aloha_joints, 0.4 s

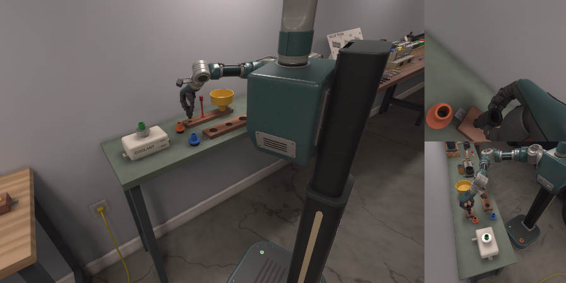R joints 68 50 -70 105 43 -80 66, 598 -187 913, 0 0 -100, 98 -22 0, 24, tips 15 25 124, 24 64 126, 6 65 125, -10 40 58, -21 41 52. Torso joints 660. Base. Camera -144 574 1389, 53 -66 -54, -80 -59 -6
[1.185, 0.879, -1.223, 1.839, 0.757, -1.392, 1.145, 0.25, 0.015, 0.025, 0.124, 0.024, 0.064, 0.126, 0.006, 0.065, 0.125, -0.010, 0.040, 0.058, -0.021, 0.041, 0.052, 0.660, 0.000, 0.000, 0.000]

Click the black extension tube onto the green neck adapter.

[1.213, 0.868, -1.208, 1.841, 0.785, -1.423, 1.128, 0.10, 0.016, 0.036, 0.121, 0.023, 0.058, 0.124, 0.006, 0.062, 0.124, -0.011, 0.042, 0.056, -0.021, 0.042, 0.051, 0.660, 0.000, 0.000, 0.000]
